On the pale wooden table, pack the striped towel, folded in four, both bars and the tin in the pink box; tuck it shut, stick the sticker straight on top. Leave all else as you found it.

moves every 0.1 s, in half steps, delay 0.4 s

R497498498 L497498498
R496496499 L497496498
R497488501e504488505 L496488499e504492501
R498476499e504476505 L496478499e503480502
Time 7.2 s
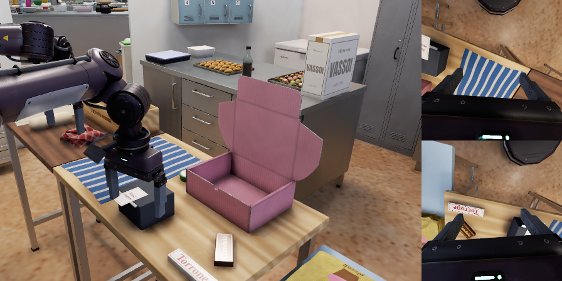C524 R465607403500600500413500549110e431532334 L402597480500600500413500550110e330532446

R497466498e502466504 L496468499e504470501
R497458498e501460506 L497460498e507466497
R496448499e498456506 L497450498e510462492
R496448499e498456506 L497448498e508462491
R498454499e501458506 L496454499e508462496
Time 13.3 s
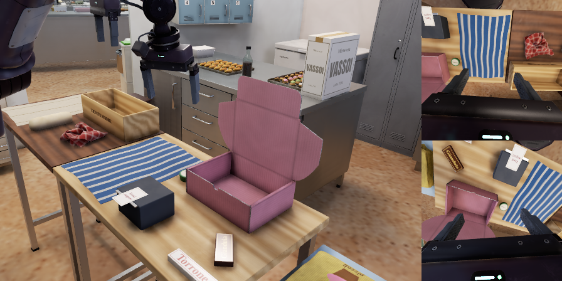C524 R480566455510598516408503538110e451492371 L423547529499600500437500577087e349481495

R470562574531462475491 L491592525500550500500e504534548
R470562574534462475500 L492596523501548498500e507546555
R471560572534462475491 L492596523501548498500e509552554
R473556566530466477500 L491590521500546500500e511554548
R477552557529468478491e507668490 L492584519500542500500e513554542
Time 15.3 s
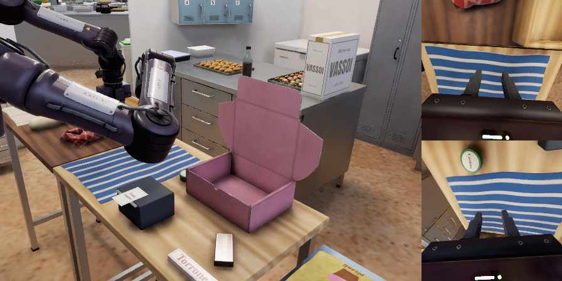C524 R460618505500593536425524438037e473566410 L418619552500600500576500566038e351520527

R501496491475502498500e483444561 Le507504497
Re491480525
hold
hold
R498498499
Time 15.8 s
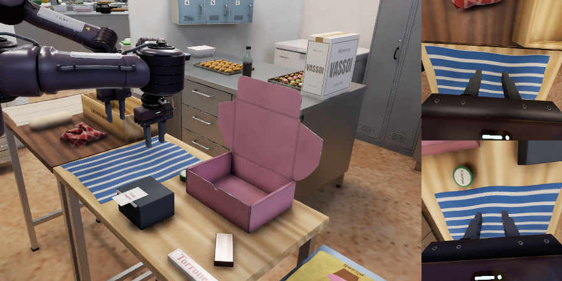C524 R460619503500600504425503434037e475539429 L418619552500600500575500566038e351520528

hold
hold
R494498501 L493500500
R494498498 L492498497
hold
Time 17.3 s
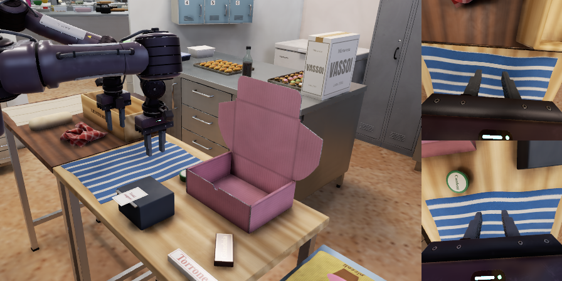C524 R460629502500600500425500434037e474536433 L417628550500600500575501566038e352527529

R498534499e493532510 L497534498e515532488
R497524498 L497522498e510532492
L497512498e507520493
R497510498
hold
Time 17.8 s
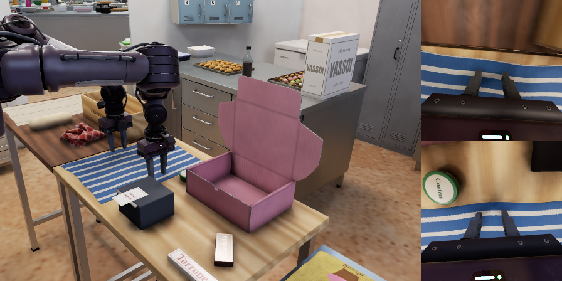C524 R461648502500600499426499432037e472544437 L418648548500600500574500568038e354541528

hold
R497506498
R497504498 L497508498
R498502499 L497506498
hold
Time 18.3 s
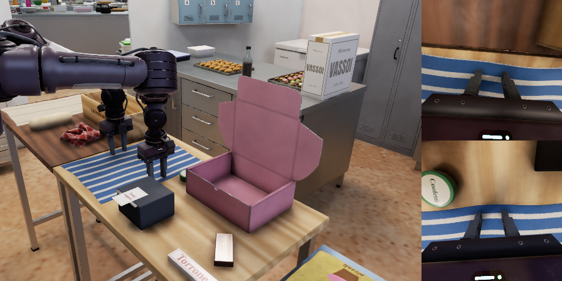C524 R461650502500600500426500433037e472546437 L418650548500600501574499568038e355544527

R497500498
L496504499
hold
hold
hold
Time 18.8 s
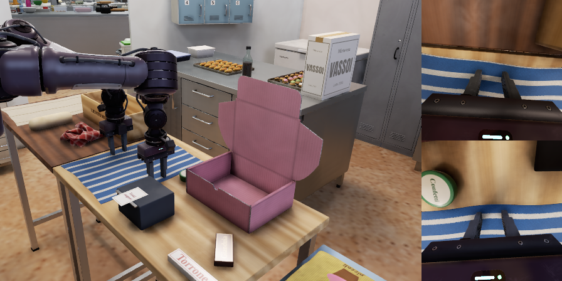C524 R461650502500600500426500432037e472546437 L418650548500600500574500568038e355544527

hold
R498500499500500500490 L497504498500500500490
R498500499500500500490 L497506498500500500490
R497500498500500500490 L496506499500500500490
hold
R498502499500500500490 L495504497498500499490
R498502499500500500490 L495504497498500499490
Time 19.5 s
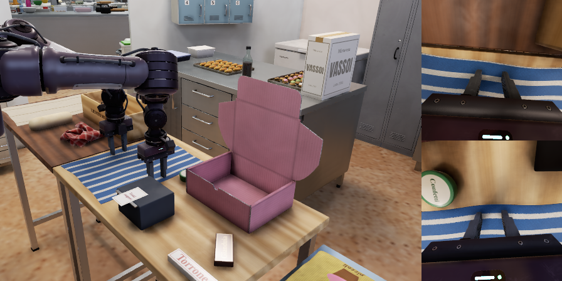C524 R461650502500600500426500432037e472546437 L418650548500600500574500568038e355544527

R498502499498500499490 L496504499500500500490
R498500499498500499491 L496504499500500500491
R498500499500500500492 L496506499500500500492
L497506498500500500495
R498502499500500500495
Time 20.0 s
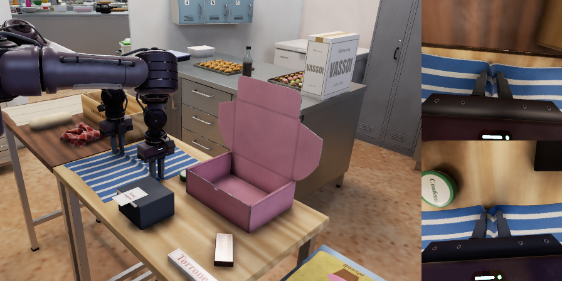C524 R461650502500600500426500432015e472546437 L418650548500600500574500568016e355544527

L495504497
hold
R498500499
hold
hold
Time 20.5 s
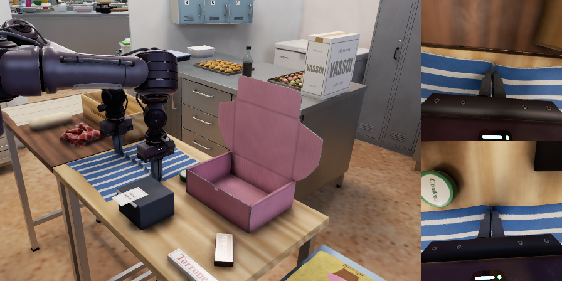C524 R461650502500600500426500432002e472546437 L418650548500600501573499568003e355544527

hold
R498502499
hold
hold
R498500499
hold
hold
R498502499
hold
hold
R498500499
hold
hold
R498502499
hold
hold
R498500499
hold
hold
R498502499
hold
hold
R498500499
hold
R498502499
hold
hold
R498500499
hold
R498502499
hold
hold
R498500499
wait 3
R501478503501500498500 L497482501
R506452506502500497500 L502456504502500497500
R511424512506500494500 L511424512504500493500
R517404518507500493500 L515404517506500492500
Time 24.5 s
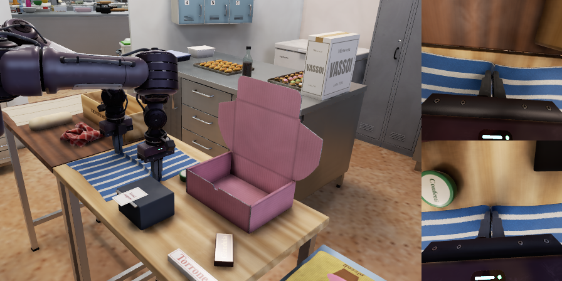C524 R461650502500600500426500432002e472546437 L418650548500600501574499568003e355544527

R520398521507500490500e502452497 L518396519508500491500
R523398523508500491500e496434502 L522398522508500491500
R525400527509498489500e491422503 L524400526509500489500
R529400529511500488500e488430504 L527402528511500488500
R529400532512500486500e484432502 L530402530511500488500
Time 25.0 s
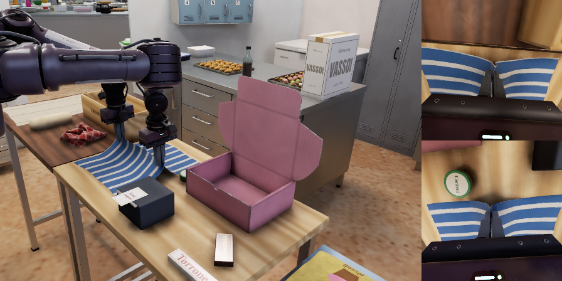C524 R464635505503600504426505433002e474540434 L421635551504600504573494568003e351535530

R529404532512500486500e484444502 L532406528512500486500
R523418523512500486500e489464498 L523420520512500486500
R511442512511500488500 L509442511509500489500
R484492487503500495500 L484490487
R460536466499500502500 L458536465499500502500
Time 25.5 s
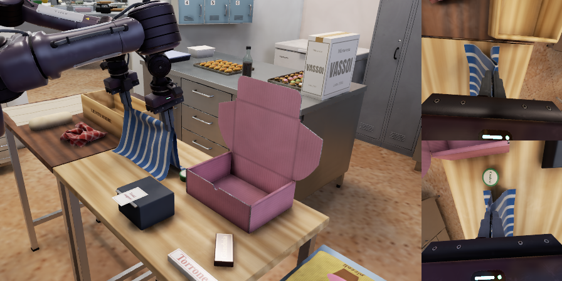C524 R472607512514598513428519433002e472520432 L429607559514598513572481566003e349521529

R444550451497500505500 L442552449494500506500e467510521
R435542442495500504500 L435544442494500506500
R431538437494500506500 L430536439497500505500
R430538439494500506500e507512490 L428536438496500507500
R435544442494500506500e505514496 L436544441494500506500
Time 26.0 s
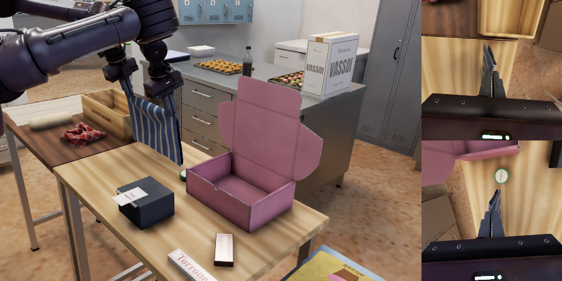C524 R472599512520596519429528435002e472516428 L429599558521596519571472565003e342516531

R440552446493500507500e506524502 L440554446493500507500
R445562449493500507500e504528508 L444562451492500509500
R447566453493500507500e504526508 L447566453493500507500
R447568453493498510500e502532511 L447568453493500507500
R447566453492500509500e504542512 L447566453492500509500
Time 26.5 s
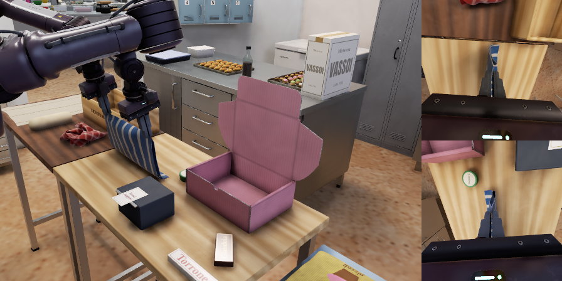C524 R454611496516598514428521434002e474520424 L411611542516598514572479566003e330518537

R447566453493500507500e503548514 L448566451492500509500
R447566453494500508500e500546514 L447568453493500507500
R451562455494500508500e498538513 L451562455493500507500
R456554458493500507500 L454554457493500507500
R463542466494500506500 L462542467494500506500
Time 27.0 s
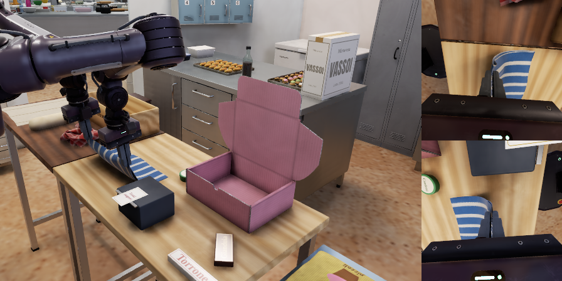C524 R440629483508599507427511432002e476529426 L397629529508599507573489567003e327526540

R472530474497500505528 L472530477497500505528
R484516484498500503500 L484516484
hold
hold
hold
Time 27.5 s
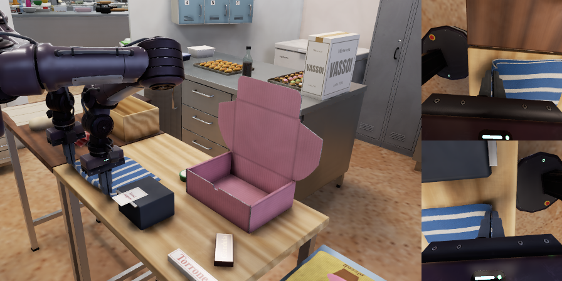C524 R427645471502600501427502432002e475540429 L385646517501600501573499568002e326536541

hold
hold
hold
hold
hold
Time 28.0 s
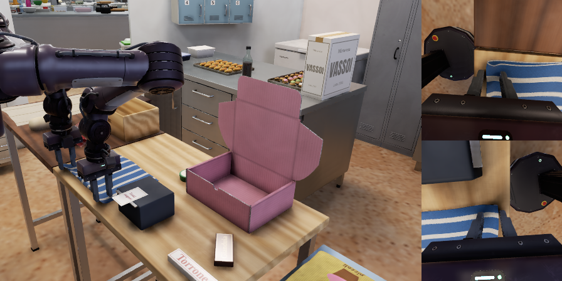C524 R426648470500600500427500432030e475541429 L383648515500600500574500568030e326537541

R499498497 L500498500
Le506492499
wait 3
R498470499500500500503 L499472497500500500503
R502444504500496500506 L499444497500504500506
R512438525500482500500 L504436493500518500500
R525442548501466503510 L512442486501534498510
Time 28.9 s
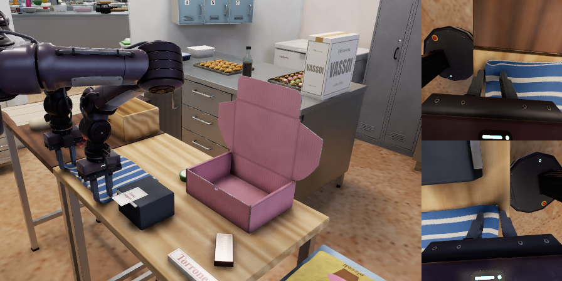C524 R426648469500600500427500432030e475541429 L383648516500600500573500568030e327536541

R539454572501450503500 L517454482503548499500
R546466586499442504505e487468534 L522466478504558501515e532466485
R548470590499438504500e480468544 L523470479504562501500e533466483
R548470590501436503504 L522470478503564499519e527470484
R540472587501436503500 L522470474504562498500e528472483
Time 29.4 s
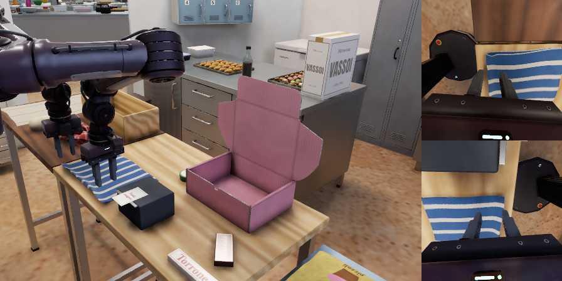C524 R429635475499600500437500423040e476534427 L384635514501600500582499557030e326529540

R532474582501438503505 L523474472506562499506
R514480572502438504500 L527482470504562501500
R495488562502436504507 L533490465503562499506
R477498552501436503500 L535496458503562499500
R464502546501438503505 L536500457504562498505
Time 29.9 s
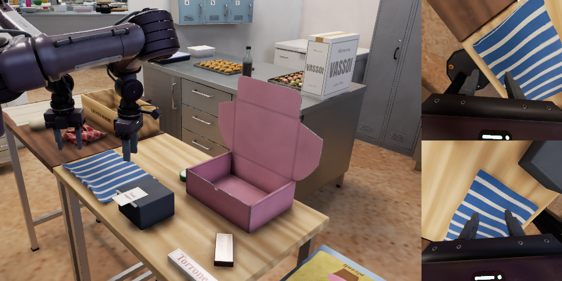C524 R442627500495600498491498400049e470526439 L391627508502600504600498502049e334520536

R460502538501442503500 L536502457504558498500e547490469
R463500533502452501500 L530502462503548499500
R479500520502472501500 L517500478503528499500
R492500504502490501500
hold
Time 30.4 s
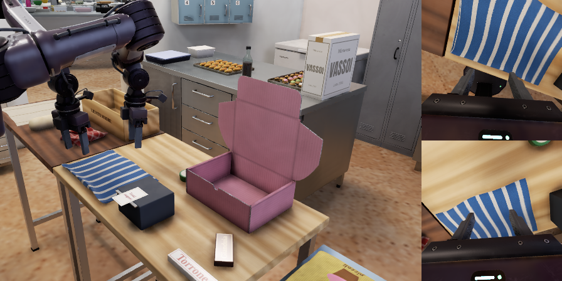C524 R440625517493600495549499413066e460523454 L401625498505600505583499444066e345516530

hold
R498522503 L497524501
R496550507 L496550499
R496570509500502500500 L496570502
R495578511 L496578502
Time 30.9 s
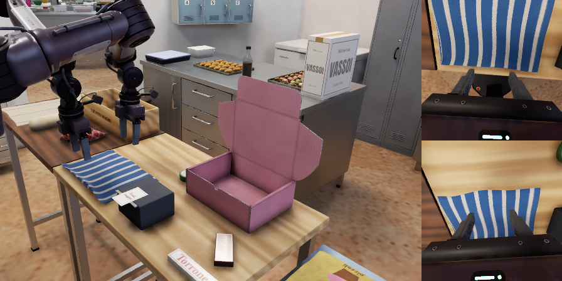C524 R435625522493600494568500427066e454523459 L405625493506600506568500427066e351515525

R496570507e480544523 L494570501
R496554502 L496554499
R497538498 L497538498e509522497
R498526496 L497526498
R499512497 L498514496
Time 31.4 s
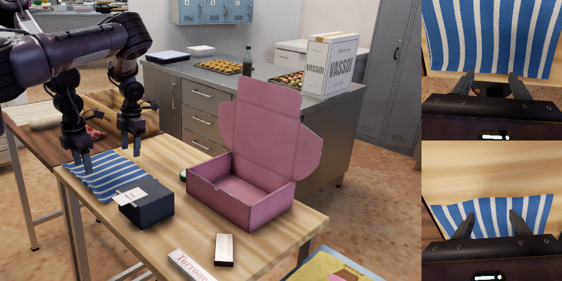C524 R435639524493600494568500426066e452532464 L405639494506600506568500427066e355524526

L498504499
R498500499
hold
hold
hold
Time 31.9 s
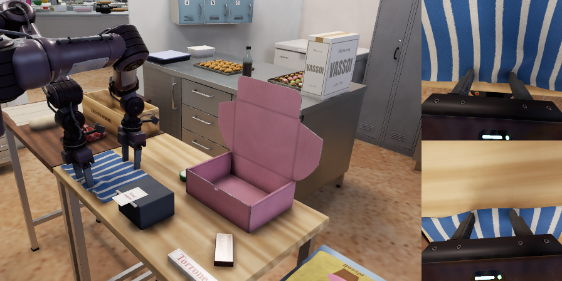C524 R435649524493600494568500426066e449538466 L404649494506600506568500427066e357530525

R498502499
L498502499
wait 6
R498502499501500498490 L498502499498500499490
R498502499501500498490 L498502499498500499490
R498502499500500500490 L498502499500500500490
hold
R499502497500500500490
R499502497500500500490
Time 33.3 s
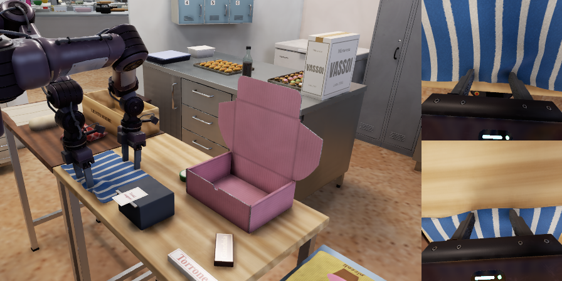C524 R435649524494600494568500426066e449538466 L404649494507600506568500427066e357531525

R498504499500500500490
R498504499500500500490
R498502496500500500490 L497502501500500500490
R498502496500500500490 L497502501500500500490
R498504499500500500490 L498502499500500500490
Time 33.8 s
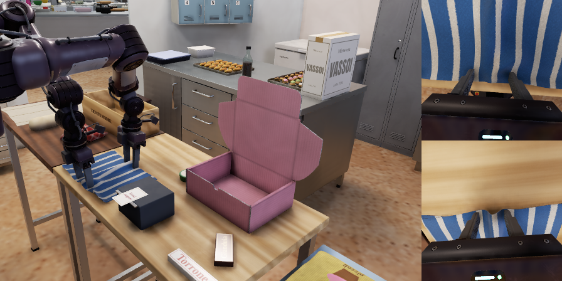C524 R435649524494600494568500426041e449538466 L405649494506600506568500427062e357531525

R498504499500500500490 L498502499498500499490
R499502497500500500490 L497502498498500499490
R499504497500500500491 L497502498500500500490
R499504497500500500495 L498504499500500500490
L499502497500500500490
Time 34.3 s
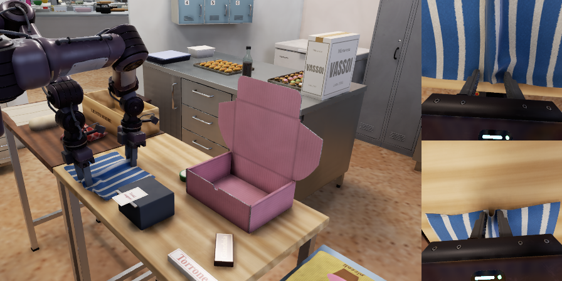C524 R435649524494600494568500426018e449538466 L405649494507600506568500427046e357531525

L498502496500500500490
L497504498500502500490
L497504498497502501491
L497504498497500501492
hold
